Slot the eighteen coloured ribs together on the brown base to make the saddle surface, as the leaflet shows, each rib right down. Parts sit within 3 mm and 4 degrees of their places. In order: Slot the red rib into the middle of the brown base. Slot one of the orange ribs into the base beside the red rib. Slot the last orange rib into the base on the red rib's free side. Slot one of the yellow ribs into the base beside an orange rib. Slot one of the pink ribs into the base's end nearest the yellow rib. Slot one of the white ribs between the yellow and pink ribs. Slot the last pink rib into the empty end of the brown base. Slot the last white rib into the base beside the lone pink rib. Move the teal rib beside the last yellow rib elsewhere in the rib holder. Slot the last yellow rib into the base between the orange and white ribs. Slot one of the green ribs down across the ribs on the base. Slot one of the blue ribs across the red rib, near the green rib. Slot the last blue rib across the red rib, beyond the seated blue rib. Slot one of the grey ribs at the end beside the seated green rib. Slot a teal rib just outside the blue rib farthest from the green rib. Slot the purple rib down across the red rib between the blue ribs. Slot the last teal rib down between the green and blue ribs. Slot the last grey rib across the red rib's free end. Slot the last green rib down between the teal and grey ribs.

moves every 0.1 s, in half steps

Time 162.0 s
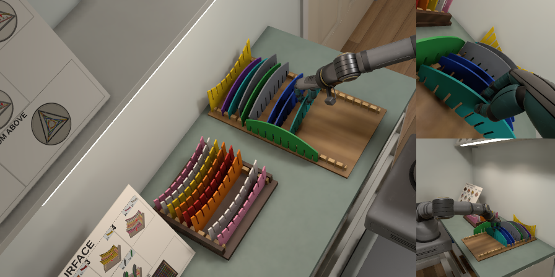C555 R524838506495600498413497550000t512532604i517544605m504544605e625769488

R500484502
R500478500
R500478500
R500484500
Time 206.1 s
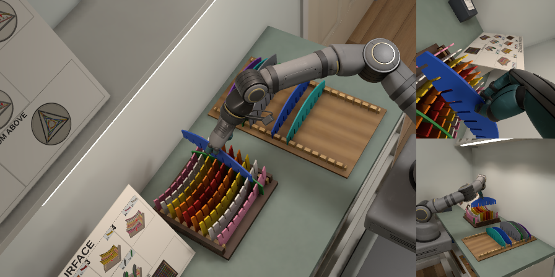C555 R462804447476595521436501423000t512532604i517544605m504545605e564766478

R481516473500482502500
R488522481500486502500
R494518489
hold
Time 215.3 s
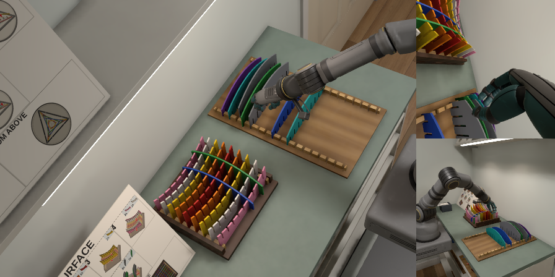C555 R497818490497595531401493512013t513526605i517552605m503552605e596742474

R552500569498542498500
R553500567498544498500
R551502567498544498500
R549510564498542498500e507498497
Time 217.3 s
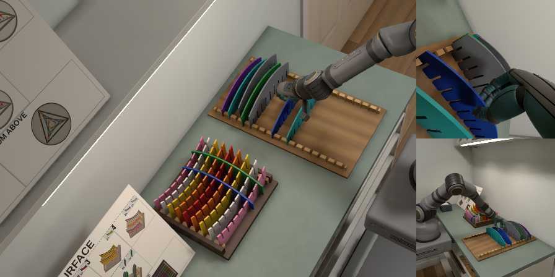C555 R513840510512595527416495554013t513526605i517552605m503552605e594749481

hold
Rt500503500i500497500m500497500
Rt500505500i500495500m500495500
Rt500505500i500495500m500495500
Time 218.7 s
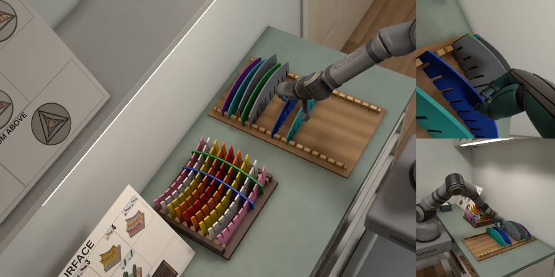C555 R513841510512595527416495554000t513533604i518545605m503545605e594749481

hold
R500482500
R500464500502500498500
R500438500
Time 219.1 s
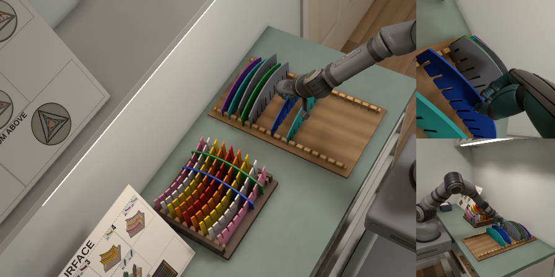C555 R513837510513595528416495554000t513533604i517545605m503545605e594748479

R500420500502500498500e518458463
R500394500e525450452
R500378500e530450447
R497370497502498500500e531454445
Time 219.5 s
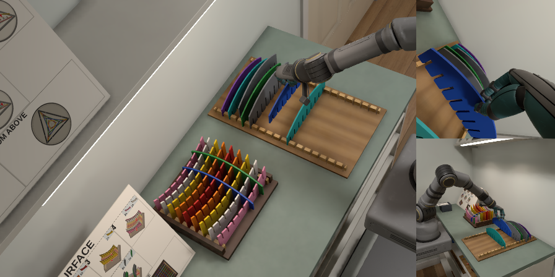C555 R513818510513595529416495554000t513533604i517545605m503545605e598739472

R492378488500494498500e528466455
R478402471500484498500e521482472
R463432453500472500500e512494490
R450464438500464500500e503504507
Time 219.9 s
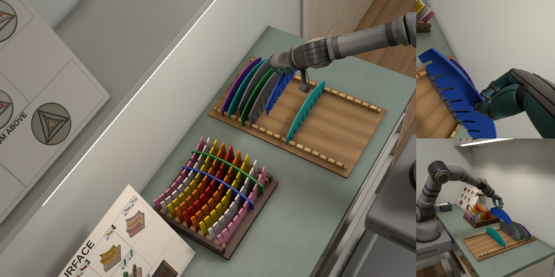C555 R509802504510595531410495544000t513533604i517545606m503545605e602735466

R446486431500460500500
R443498426500456500500
R441502425500456500500
R441502423500456500500
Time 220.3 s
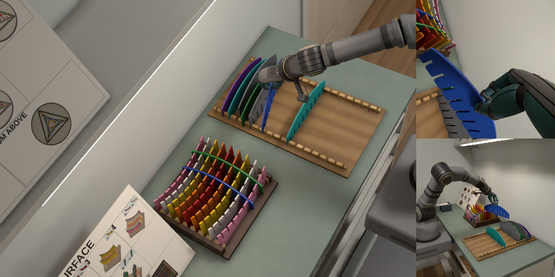C555 R498801491502594533402495519000t513533604i517545606m503545605e600737468

R441502423500456502500e473526531
R441502425498456502500
R443502426498456502500
R443502426500456500500
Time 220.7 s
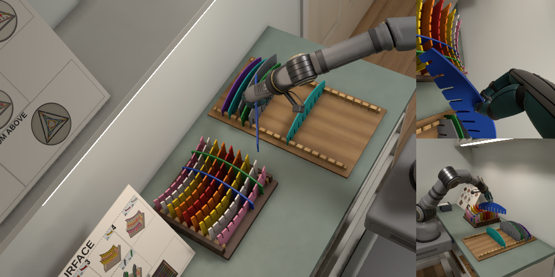C555 R488802478493595531400495493000t513533604i517545606m503545605e595742474

R443502426500456500500
R441502425500456500500
R441502425498456502500e445548527
R441502425500456502500e442552522
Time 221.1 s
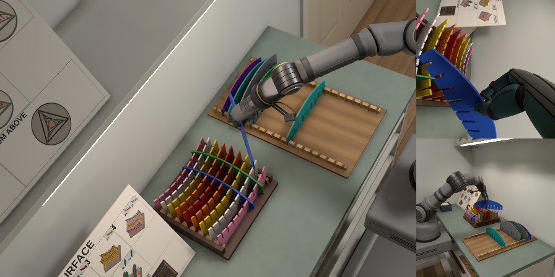C555 R477802464485595528406495466000t513533604i517545606m503545605e586748478

R443502426500456502500
R442502428500456500500
R442502428500456500500
R443502426500456502500
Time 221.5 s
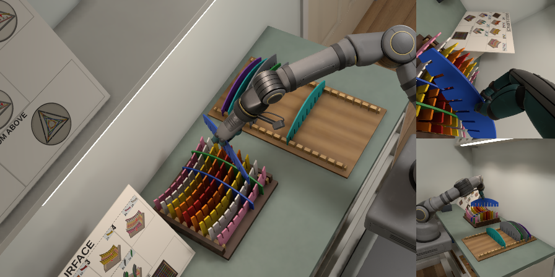C555 R467803451478595524418495443000t513533604i517545606m503545605e574757479

R443502426500456502500
R446500431500460502500
R450502438500462500500
R458504448498468500500
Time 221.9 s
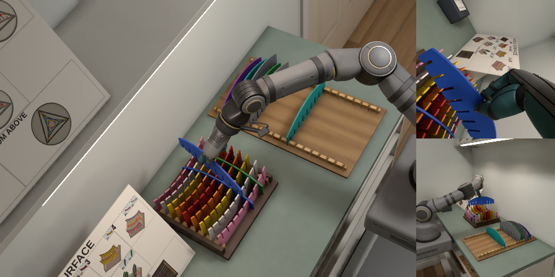C555 R457803439473595517435495424000t513533604i517545606m503545605e561765475

R466508458500474500500e451536471
R474516468500482502500e465534480
R482522478500486502500
R490518488
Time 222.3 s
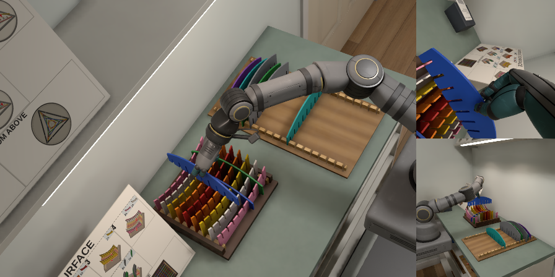C555 R453806433471595514444495417000t513533604i517545606m503545605e554771470

hold
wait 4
R502498502
hold
hold
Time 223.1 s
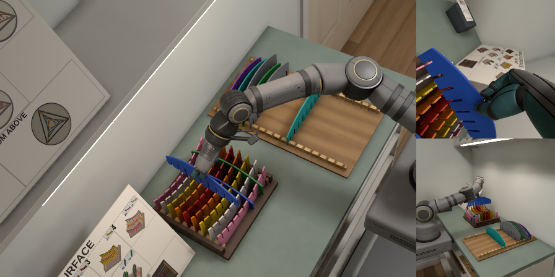C555 R452807432471595513445495417000t513533604i517545606m503545605e553772470

R502510502500496500500
R502522502502490502500
R502536502502488502500
R502544502502488502500
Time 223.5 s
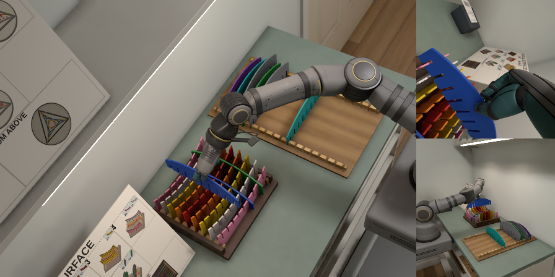C555 R452811433469594512449495414000t513533604i517545606m503545605e553774471

R503544503500492500500
R502542502
R502536502
R502536500
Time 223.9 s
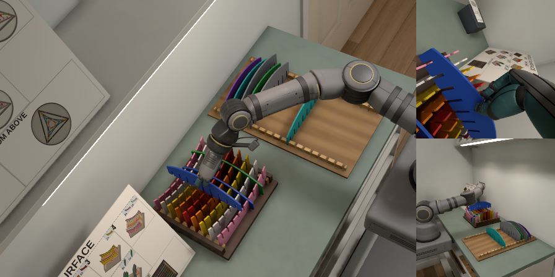C555 R452819433469594512451495413000t513533604i517545606m503545605e553778472

R502534500
R502532500
R502530500
R502528500
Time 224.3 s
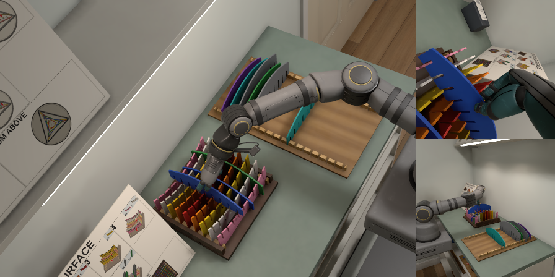C555 R453825433469594512451495413000t513533604i517545606m503545605e553780472

R500518500
hold
hold
R502498502
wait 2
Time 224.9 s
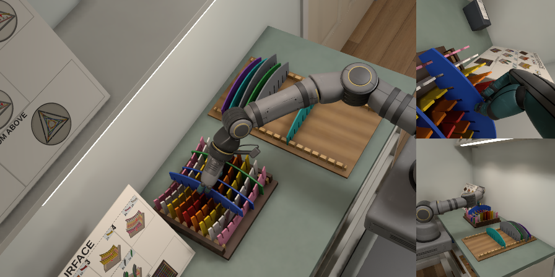C555 R452827433469594512451495413000t513533604i517545606m503545605e553781472

R502500500
R500504500
R500508502
R500510502500498500500
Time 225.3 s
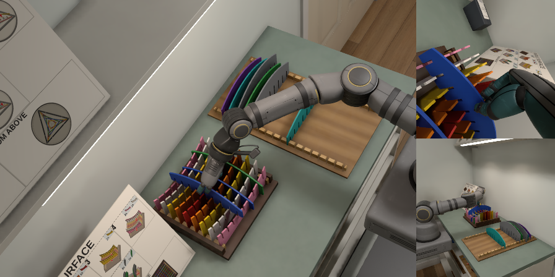C555 R452828433469594512451495413000t513533604i517545606m503545605e553781472

R502510502
R502510500
R502510500
R502510500
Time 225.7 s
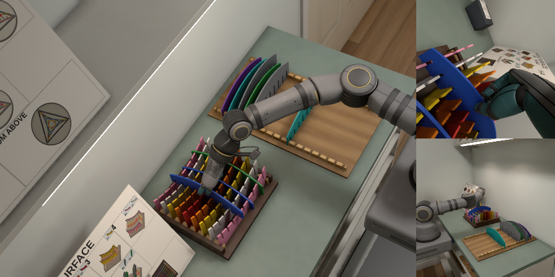C555 R452830433469594511452495412000t513533604i517545606m503545605e553782472

R500510500
R500510502
R500510502e502514502
R502510502
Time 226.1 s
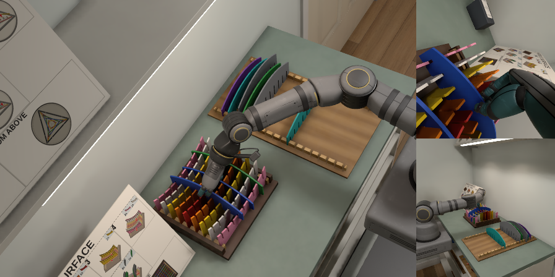C555 R452832433469594511452495412000t513533604i517545606m503545605e553784472

R502510500
R502510500
R502510500
R502510502
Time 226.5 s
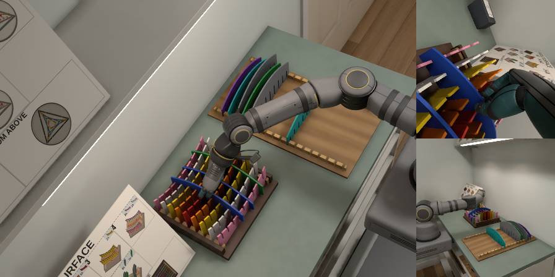C555 R452834433469594511452495412000t513533604i517545606m503545605e553785473

hold
hold
R502500500
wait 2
Rt500508498i500493498m500497499
Rt500503499i500498499m500499499
Rt500499500i500501500m500501500
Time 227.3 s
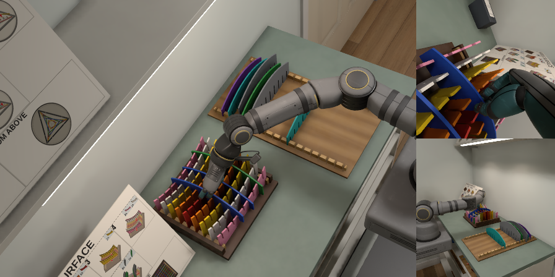C555 R452835433469594511452495412000t513533605i518545606m503545605e553786473

hold
Rt500498500i500502500m500502500
Rt500498500i500502500m500503500
Rt500495500i500506500m500506500
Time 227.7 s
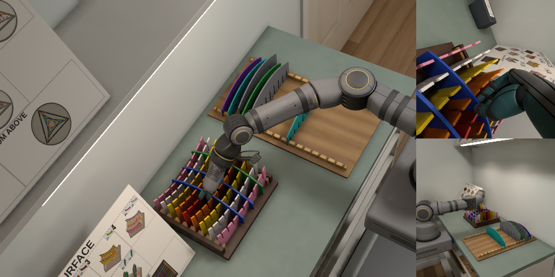C555 R453835433469594511452495412005t513530605i518548606m503547605e553786473

Rt500496500i500504500
hold
hold
hold
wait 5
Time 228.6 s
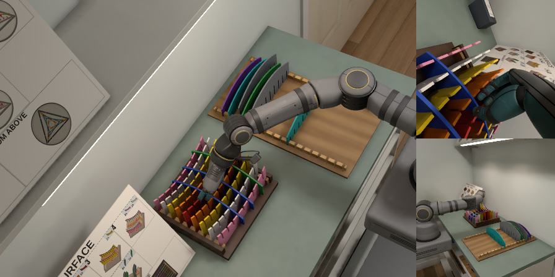C555 R453835433469594511452495412013t513527605i518552606m503552606e553786473

R500480502
R502458502
R504428509500504500500
R508412520500510500500
